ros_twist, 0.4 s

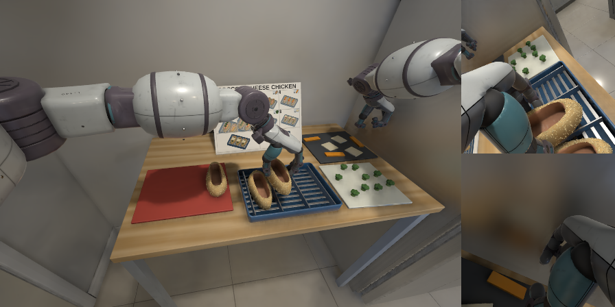R 841 -736 964, 0 -1 -100, -11 -99 1, 21, tips 24 30 133, 25 87 135, 8 54 93. L 626 -232 970, -1 2 -100, 0 100 2, 57, tips 21 -19 153, 30 -95 155, 6 -98 155. Base. Camera 232 -13 1370, 78 -11 -62, -14 -99 0

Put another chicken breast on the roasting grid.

right_twist: {linear: {x: 0.000, y: 0.000, z: 0.000}, angular: {x: 0.00, y: 0.00, z: 0.00}}
right_gripper: {position: 0.021}
right_thumb: {thumb_x: 0.000, thumb_y: 0.000, thumb_z: 0.000}
right_index: {index_x: 0.000, index_y: 0.000, index_z: 0.000}
right_middle: {middle_x: 0.000, middle_y: 0.000, middle_z: 0.000}
left_twist: {linear: {x: -0.007, y: -0.067, z: 0.001}, angular: {x: 0.00, y: -0.01, z: 0.00}}
left_gripper: {position: 0.042}
left_thumb: {thumb_x: 0.000, thumb_y: 0.000, thumb_z: 0.000}
left_index: {index_x: 0.000, index_y: 0.000, index_z: 0.000}
left_middle: {middle_x: 0.000, middle_y: 0.000, middle_z: 0.000}
cmd_vel: {linear: {x: 0.000, y: 0.000}, angular: {z: 0.000}}
